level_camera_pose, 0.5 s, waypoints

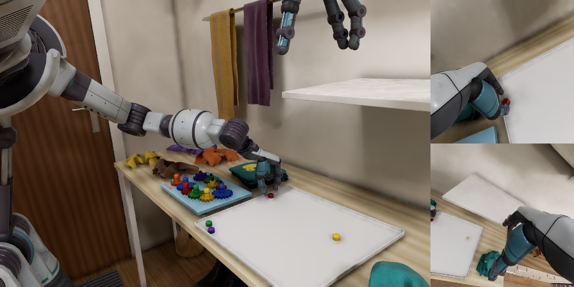R 183 -7 608, 0 100 0, 92 0 38, 119, tips 21 -14 152, 30 130 154, 6 130 155. L 159 477 1078, 5 100 -6, -82 0 -57, 16, tips 22 -33 153, 23 -84 154, 9 -54 93. Camera 518, -2 26 96, 100 8 0
R546498402500600500592500538119t500500500i500500500m500500500 L540619520505600494418500443016t500500500i500500500m500500500

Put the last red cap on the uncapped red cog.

L540625520505600494418500443016
